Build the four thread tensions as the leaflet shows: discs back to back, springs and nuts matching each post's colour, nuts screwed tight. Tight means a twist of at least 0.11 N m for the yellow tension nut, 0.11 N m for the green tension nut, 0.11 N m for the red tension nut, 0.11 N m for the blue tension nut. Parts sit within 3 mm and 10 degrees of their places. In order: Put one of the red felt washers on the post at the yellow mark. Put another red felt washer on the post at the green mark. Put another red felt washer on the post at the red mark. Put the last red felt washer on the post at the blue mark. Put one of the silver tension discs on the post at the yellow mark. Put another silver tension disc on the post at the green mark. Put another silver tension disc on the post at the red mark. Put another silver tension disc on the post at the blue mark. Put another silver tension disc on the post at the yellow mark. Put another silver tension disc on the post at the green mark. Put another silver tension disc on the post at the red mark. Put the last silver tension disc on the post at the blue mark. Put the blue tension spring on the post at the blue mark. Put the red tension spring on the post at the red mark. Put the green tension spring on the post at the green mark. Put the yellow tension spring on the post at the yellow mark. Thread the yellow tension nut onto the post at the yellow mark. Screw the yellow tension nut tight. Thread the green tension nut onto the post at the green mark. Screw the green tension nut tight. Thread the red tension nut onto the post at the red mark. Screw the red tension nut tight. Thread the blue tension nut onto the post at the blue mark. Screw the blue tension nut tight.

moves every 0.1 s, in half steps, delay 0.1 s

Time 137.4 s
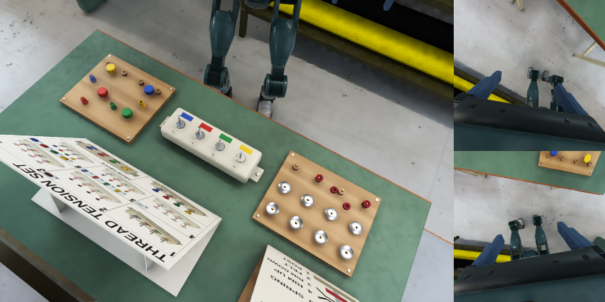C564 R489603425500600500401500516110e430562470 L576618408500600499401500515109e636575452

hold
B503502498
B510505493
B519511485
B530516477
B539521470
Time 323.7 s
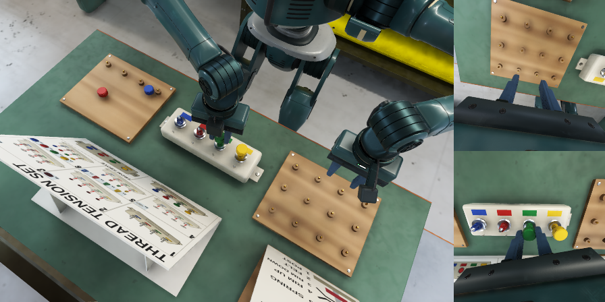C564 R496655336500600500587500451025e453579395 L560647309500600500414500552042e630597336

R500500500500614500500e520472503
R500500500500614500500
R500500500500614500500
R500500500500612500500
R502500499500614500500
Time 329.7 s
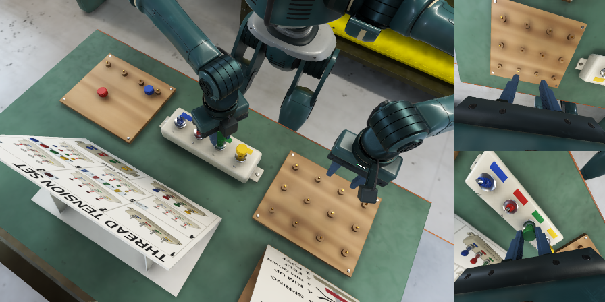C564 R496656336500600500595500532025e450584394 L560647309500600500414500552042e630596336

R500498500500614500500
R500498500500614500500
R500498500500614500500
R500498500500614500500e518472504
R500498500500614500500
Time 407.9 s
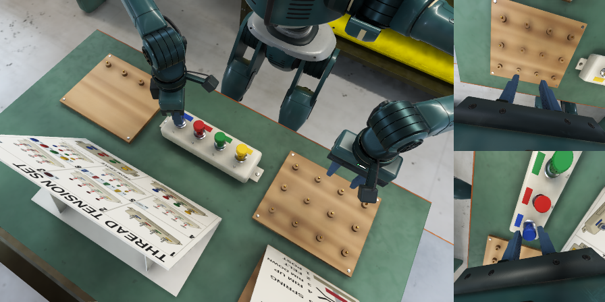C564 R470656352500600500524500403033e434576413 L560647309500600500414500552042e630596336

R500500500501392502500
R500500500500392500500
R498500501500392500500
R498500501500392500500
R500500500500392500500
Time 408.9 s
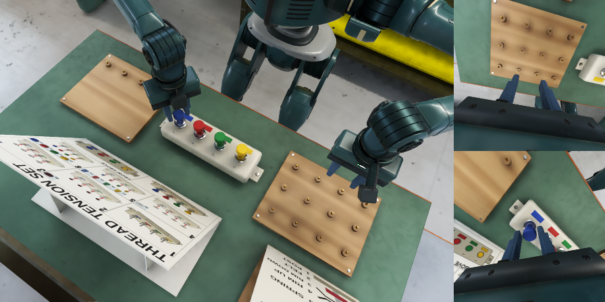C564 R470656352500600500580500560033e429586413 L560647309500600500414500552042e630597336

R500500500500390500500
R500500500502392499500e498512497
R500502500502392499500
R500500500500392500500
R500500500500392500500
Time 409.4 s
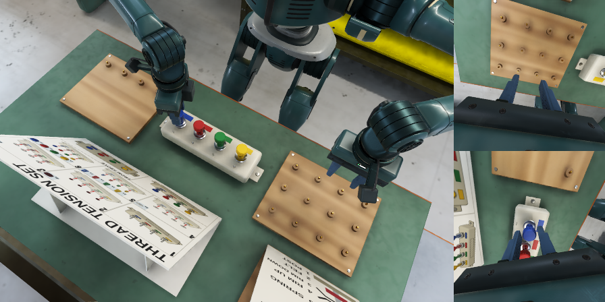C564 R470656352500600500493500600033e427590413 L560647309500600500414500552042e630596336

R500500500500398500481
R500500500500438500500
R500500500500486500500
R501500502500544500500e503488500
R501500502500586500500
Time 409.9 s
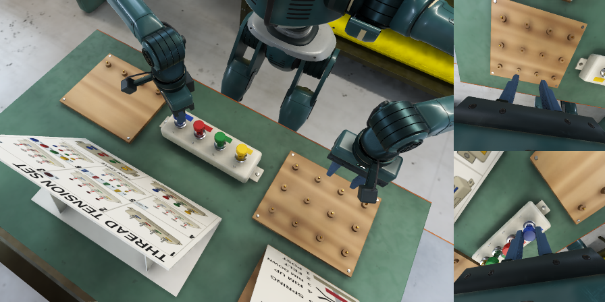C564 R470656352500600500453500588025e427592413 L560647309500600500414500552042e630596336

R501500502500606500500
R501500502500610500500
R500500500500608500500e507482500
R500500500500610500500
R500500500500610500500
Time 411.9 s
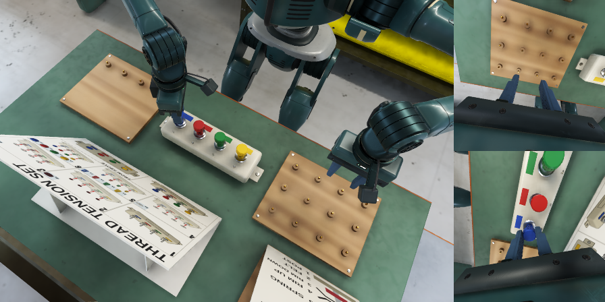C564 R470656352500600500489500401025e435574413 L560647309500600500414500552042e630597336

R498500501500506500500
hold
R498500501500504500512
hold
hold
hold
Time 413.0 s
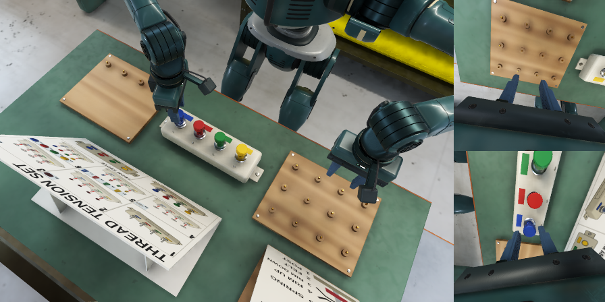C564 R469650353500600500484500401037e434570417 L560647309500600500414500552042e630597336

R431484562
R426494568
R426500571
R424502569e450530587
R426502568e450546587
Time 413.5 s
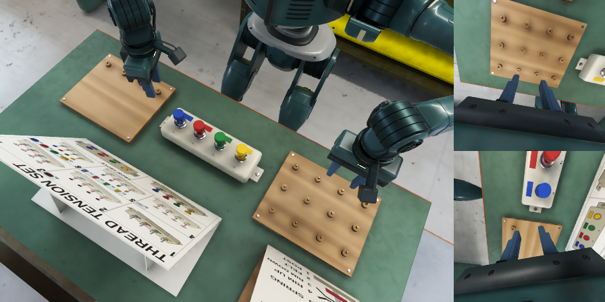C564 R451647369500600499484499401037e422572439 L560647309500600500414500552042e630597336

R424502569e457550590
R428500567
R433500560e479542578
R447500550503500500500e484540562
R462502536e490532543
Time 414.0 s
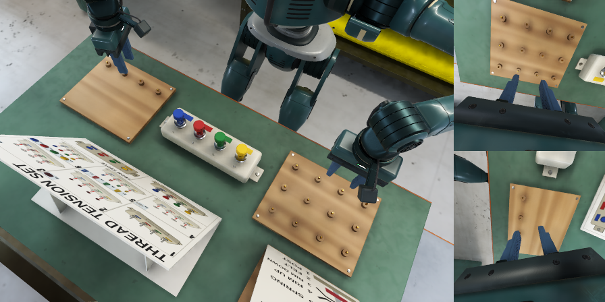C564 R434647385500600499484499401037e415582457 L560647309500600500414500552042e630597336

R479500518e496514521
hold
hold
hold
hold
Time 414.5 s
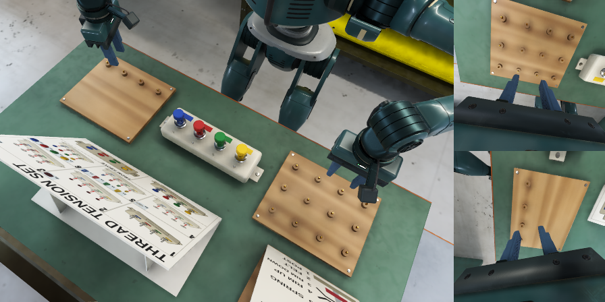C564 R429647389500600500484500401037e413586463 L560647309500600500414500552042e630596336

hold
hold
hold
hold
hold
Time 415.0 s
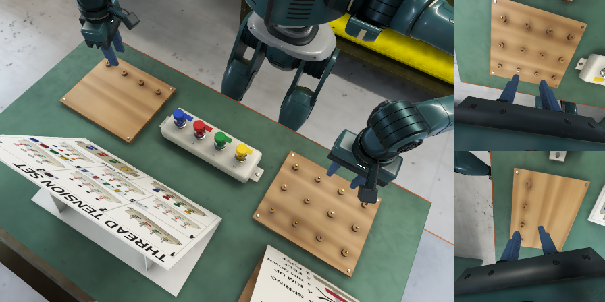C564 R429647389500600500484500401037e413586463 L560647309500600500414500552042e630596336

hold
hold
hold
hold
hold
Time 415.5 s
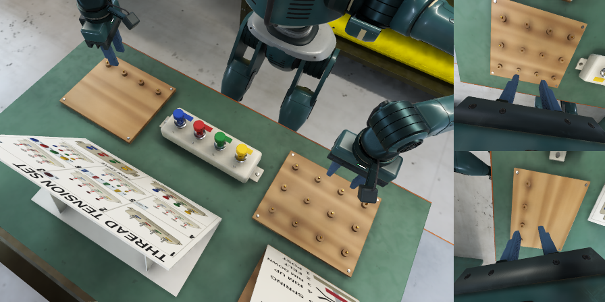C564 R429647389500600500484500401037e413586463 L560647309500600500414500552042e630596336

done
